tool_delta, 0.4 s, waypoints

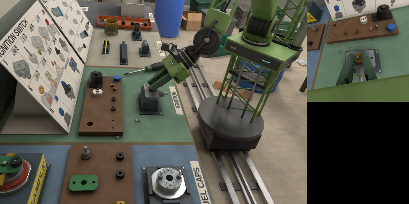R 39 485 741, -72 67 -19, -25 0 97, 23. Base. Camera 559, 6 59 80, 99 -11 0

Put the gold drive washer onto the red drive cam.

R497500502500500500477 B500500500
